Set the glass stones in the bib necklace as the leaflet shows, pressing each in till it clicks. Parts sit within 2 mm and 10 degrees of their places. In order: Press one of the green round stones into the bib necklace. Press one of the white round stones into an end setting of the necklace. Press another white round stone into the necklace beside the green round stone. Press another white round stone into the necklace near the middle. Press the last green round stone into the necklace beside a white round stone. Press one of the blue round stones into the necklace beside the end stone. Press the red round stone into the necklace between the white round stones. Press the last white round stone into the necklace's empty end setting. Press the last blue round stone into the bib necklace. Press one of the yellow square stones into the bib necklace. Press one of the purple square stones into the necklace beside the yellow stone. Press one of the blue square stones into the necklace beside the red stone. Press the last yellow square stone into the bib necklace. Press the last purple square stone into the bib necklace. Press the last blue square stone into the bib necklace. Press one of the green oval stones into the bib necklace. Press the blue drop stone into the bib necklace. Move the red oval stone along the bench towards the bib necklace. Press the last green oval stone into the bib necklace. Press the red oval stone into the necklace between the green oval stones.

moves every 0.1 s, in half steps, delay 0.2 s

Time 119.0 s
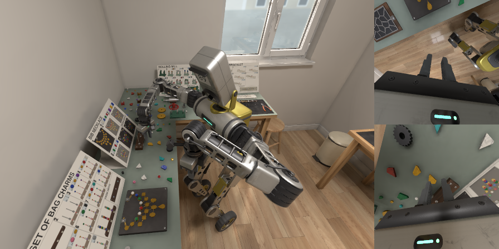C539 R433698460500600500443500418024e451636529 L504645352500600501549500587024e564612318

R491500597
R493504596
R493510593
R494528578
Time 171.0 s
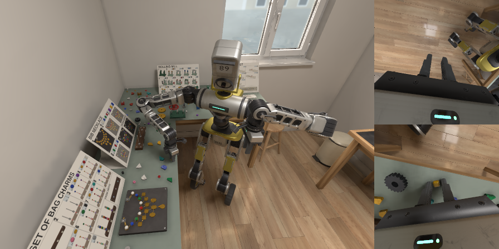C539 R473720432500600500550500414024e428650486 L563645382499600500497500600024e632612384

hold
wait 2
R500498500
R500480500
R498456501500506500500
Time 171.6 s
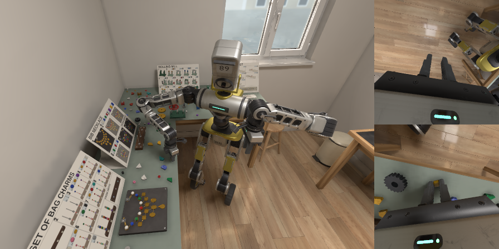C539 R473720432499600499550500414015e428650486 L563645382499600500497500600024e632612384

R496430498500518500500
R490414493502530499500
R469420480502538499500
R444440466500540500500
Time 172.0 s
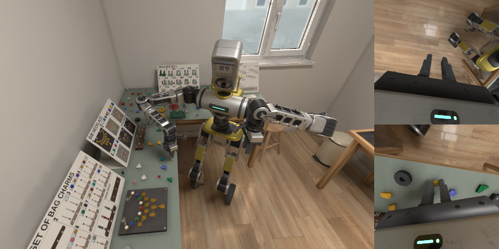C539 R472709432499600499543500410015e427646487 L563645382499600500497500600024e632612384

R425466457500538500500
R416486452500538500500
R419498452500536500500
R427502456498532501500e503494483
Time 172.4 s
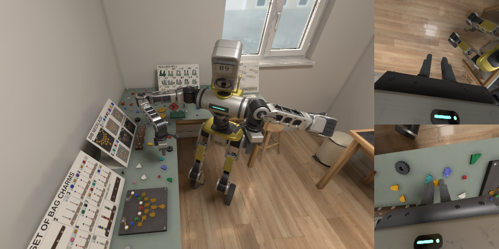C539 R460698424500600500515500401015e427642488 L563645382499600500497500600024e632612384

R443502465498524501500
R460500475498518501500
R479502488
hold
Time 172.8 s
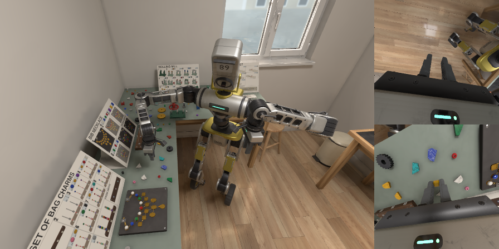C539 R446698416500600500494500400015e427641486 L563645382499600500497500600024e633611384

hold
hold
R500500500 B501500503
B501500510
B500500515
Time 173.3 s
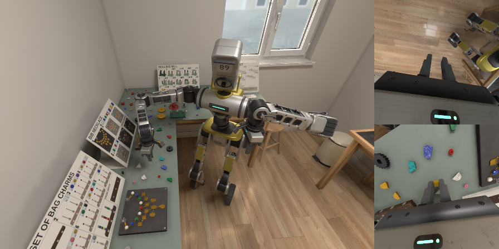C539 R444698415500600499492499400015e427641485 L564645382499600500497500600024e633612384

B500500512
B507500511
B521500520
B537501533
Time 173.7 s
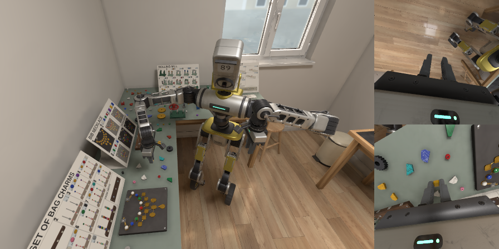C539 R447698411500600500495500400015e427641481 L567645382499600500494500600024e636612386

R501502494 B546502541
L502502496 B545502540
B534501531
L501498504 B517500516
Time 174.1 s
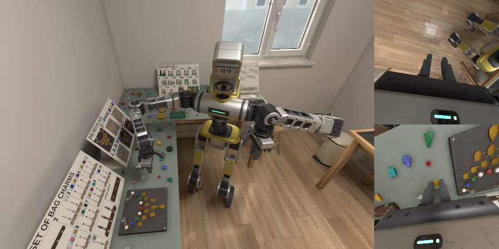C539 R448698390500600500503500400015e423641458 L570645371499600500486500599024e638611381

R499498506
hold
hold
hold
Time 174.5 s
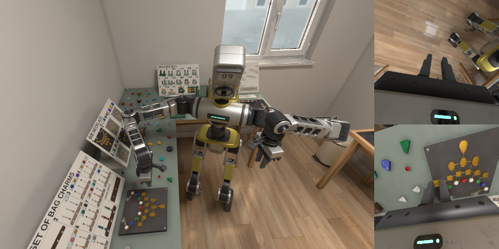C539 R449698375500600500509500400015e420641441 L572645364499600501480499598024e640612378

hold
R500500500
hold
hold
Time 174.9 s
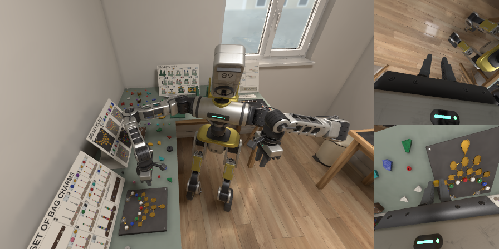C539 R449698376500600499509499400015e421641442 L573645364499600500480500598024e640612378

hold
R494500485
R487502468
R480510451
R476520446500502500500
R481542457
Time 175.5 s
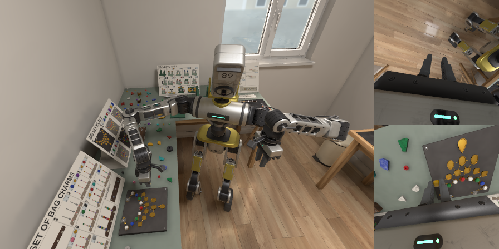C539 R448698373500600500509500400015e421641440 L572645364499600500480500598024e640612378

R490560475
R495556489
R498538497
R500518500
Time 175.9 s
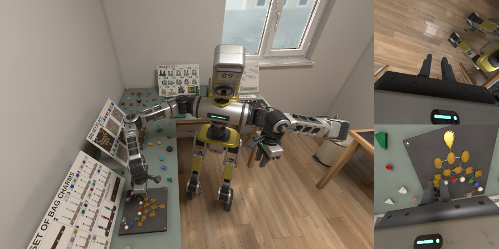C539 R444706364500600500508500400015e425645433 L572645364499600500480500598024e640612378

R500506500
hold
hold
hold
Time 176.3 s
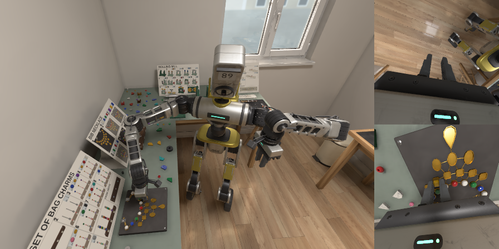C539 R444712363500600500508500400015e425647432 L572645364499600500480500598024e640612378

hold
hold
R501498502
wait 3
R500506500
R500514500
R500516500
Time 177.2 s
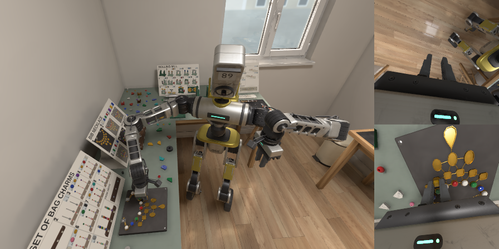C539 R444712364500600500508500400015e425647433 L572645364499600500480500598024e640612378

R499512498
R499512498
R500516500
R500522500
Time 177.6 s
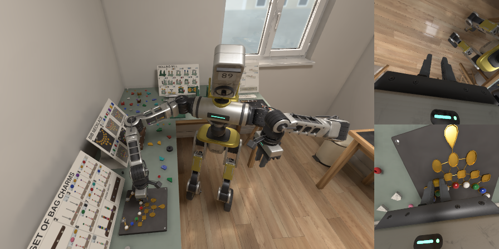C539 R444714363500600500508500400015e425648432 L572645364499600500480500598024e640612378

R498530501502500499500
R500532503
R500526500
R500514500
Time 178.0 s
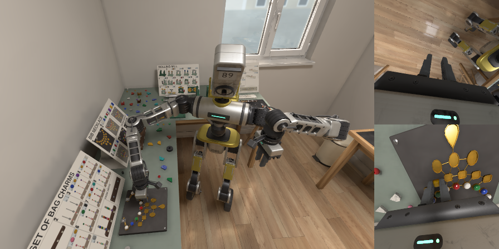C539 R444716364500600500508500400015e426648432 L573644365499600500480500598024e640611378

R500504500
R500500500
hold
hold
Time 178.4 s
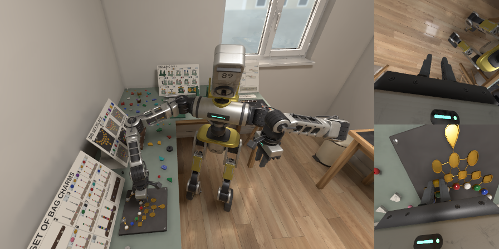C539 R444716364500600500508500400015e426648432 L573645364499600500480500598024e640612378

R500500500500500500510
hold
hold
hold
R500488500500502500500
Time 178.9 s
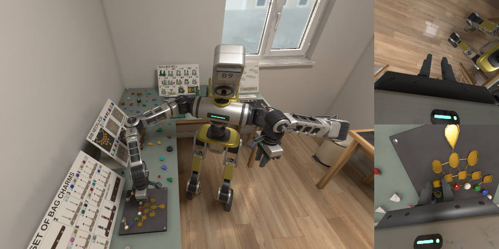C539 R444716364500600500508500400025e426648432 L572645364499600500480500598024e640612378

R500466500500506500500
R496438508500518497500
R489414523500534497500
R478414545500548497500
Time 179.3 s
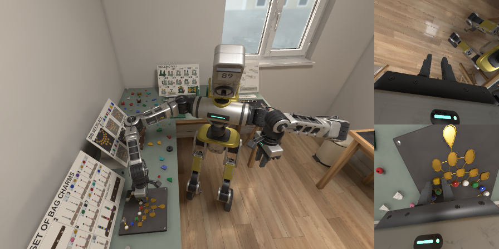C539 R444711364500600500505500400025e425647433 L572645364499600500480500598024e640612378

R467434570500552497500
R456456590499552496500
R451468596499552496500
R453472595499550496500
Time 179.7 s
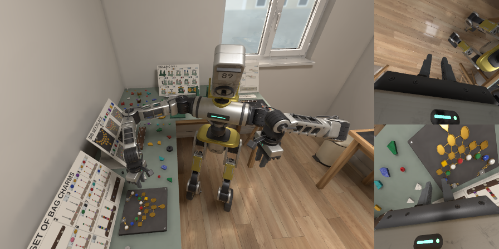C539 R438695375502600499471500404025e420641443 L573645364499600500480499598024e640612378

R457474587500548497500
R463480573500540497500
R473486556499530498500
R484492536500518500500
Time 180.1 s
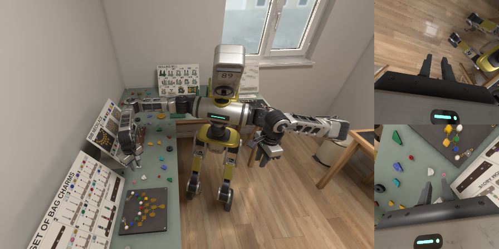C539 R429689394504600497439500421025e416639465 L572645364499600500480500598024e640612378

R493496515
hold
R499500498
hold
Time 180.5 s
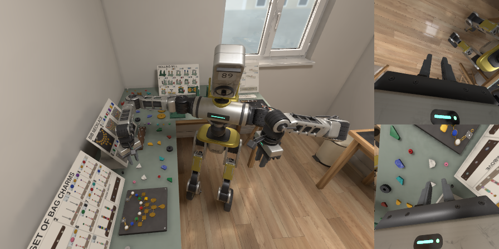C539 R426687401504600496430500428025e417638475 L573645364499600500480500598024e640612378

hold
hold
B500500494
B500500483
B500500469
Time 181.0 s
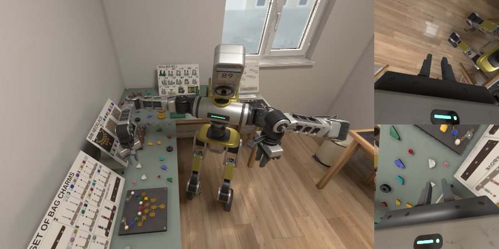C539 R426687401504600496431500428025e417638474 L572645364499600500480500598024e640612378

R498500501 B500500457
R500500503499502498500 L497500500 B500500447
R500500503 B500500439
B500500431
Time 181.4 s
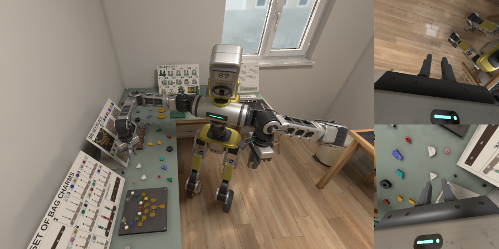C539 R420687413504600496424500435025e418638485 L563645362499600500490500599024e633612371

B500500425
B500500422
R498500501 B500500422
B500500423
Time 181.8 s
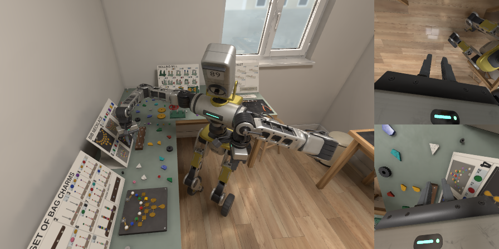C539 R413687441503600494412500453025e425638511 L541645361500600501511500599024e613611356

B500500426
B500500431
R502500499 B500500439
B500500448
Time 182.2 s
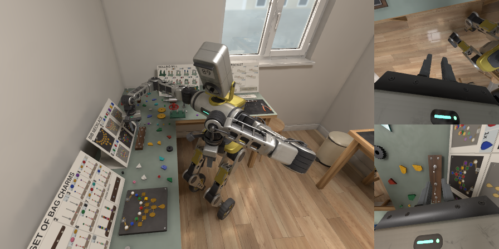C539 R411687472502600494403500474025e440638537 L519645365500600501533499595024e587611344

B500500459
B500500470
R499500498 L502500499 B500500483
R499500496
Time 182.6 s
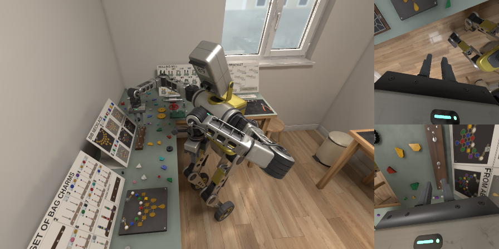C539 R414687491501600493401500488025e453638553 L505645370500600501546500589024e568611339

L502500499
hold
hold
hold
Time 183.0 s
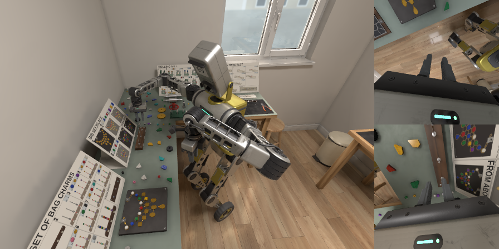C539 R415687493501600494400500490025e455638556 L504645371500600501548500588024e565612338

R502500520
R504500544
R507500571
R508500590
R509504599
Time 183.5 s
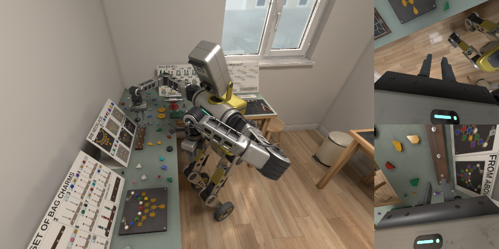C539 R415687497501600494400500490025e458638558 L504645371500600501548500588024e565612338

R508510597
R508536583
R507562564
R502578538
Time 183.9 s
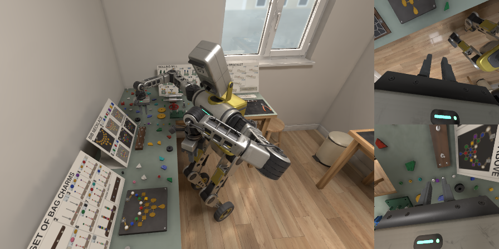C539 R417688517501600493400500490025e471636567 L504645371500600501548500588024e565612338

R500580514
R500566503
R500546500
R500524500
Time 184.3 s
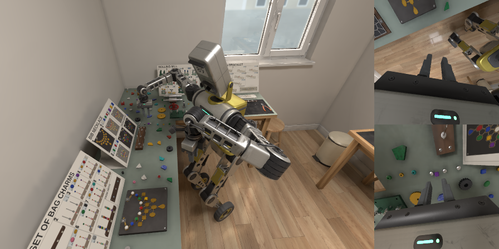C539 R418703526501600493401500490025e476635569 L504645371500600501548500588024e565612338

hold
hold
hold
hold
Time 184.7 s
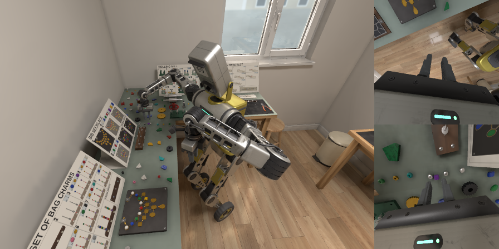C539 R418710526501600494400500490025e474635569 L504645371500600501548500588024e565612338

R500498497501512502500
R500500497501526502500
R500500500502544499500
R498500501502556499500e498506501
R499500498503562500500
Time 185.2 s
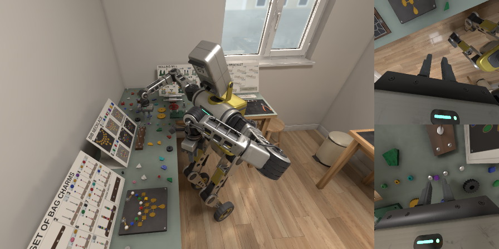C539 R418710526500600494400500503025e475635569 L504645371500600501548500588024e565612338

R500500500503564500500
R501500502502564499500
R500500500502564499500
R500500500502564499500
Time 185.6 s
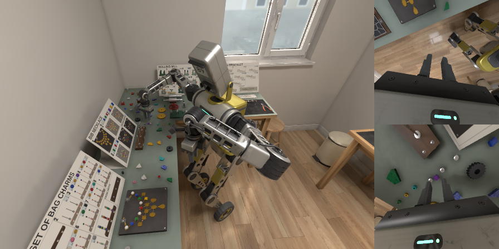C539 R418709526498600497412500547025e475635569 L504645371500600501548500588024e565612338

R500498500502564499500
R500498500500564497500
R500500500502564496500
R500500500502562496500
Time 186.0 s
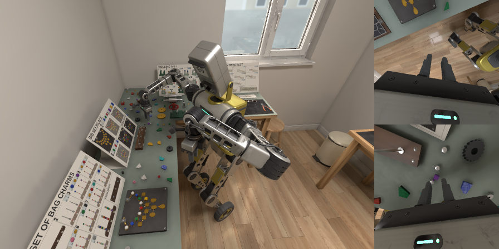C539 R418709526498600499442500582025e474635569 L504645371500600501548500588024e565612338

R502500499502556499500
R502500499500542500500
R500500500500530500500
R500500500500516500500
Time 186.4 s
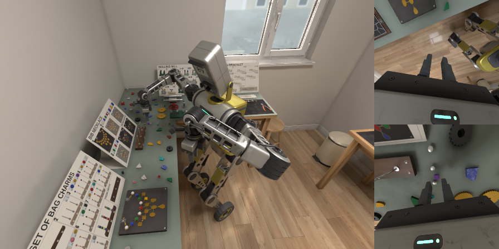C539 R418709526499600500481500598025e473635568 L504645371500600501548500588024e565612338

hold
hold
hold
R498512501499500498500
R498524501
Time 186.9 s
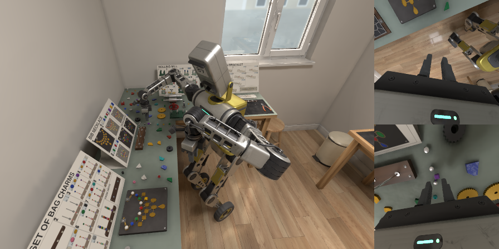C539 R418709526499600500491500600025e473635568 L504645371500600501548500588024e565612338

R500540500
R501546502
R500540503
R500526500
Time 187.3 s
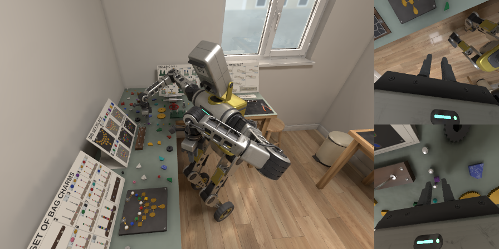C539 R418715526500600500491500600025e472636568 L504645371500600501548500588024e565612338

R500512500
hold
hold
R500500500
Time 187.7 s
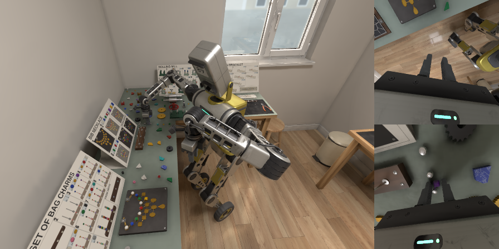C539 R418720526500600500491500600025e470636567 L504645371500600501548500588024e565612338

hold
hold
hold
R499500498
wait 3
R500500500500500500475
hold
hold
